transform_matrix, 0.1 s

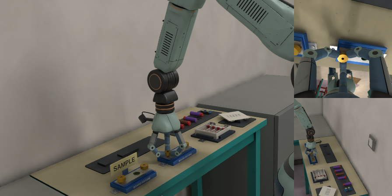R 405 -128 24, 1 0 -100, -66 -75 -1, 19, tips 0 -18 131, 15 8 132, -15 9 131. Base. Camera 53 842 485, 38 -89 -25, -93 -37 -8
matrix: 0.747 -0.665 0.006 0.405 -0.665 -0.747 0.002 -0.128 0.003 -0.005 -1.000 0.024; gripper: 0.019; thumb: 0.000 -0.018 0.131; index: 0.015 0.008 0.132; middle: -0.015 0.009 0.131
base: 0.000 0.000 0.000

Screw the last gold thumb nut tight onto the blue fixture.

matrix: 0.364 -0.931 0.006 0.405 -0.931 -0.364 -0.001 -0.128 0.003 -0.005 -1.000 0.024; gripper: 0.004; thumb: 0.000 -0.015 0.130; index: 0.010 0.006 0.129; middle: -0.010 0.006 0.129
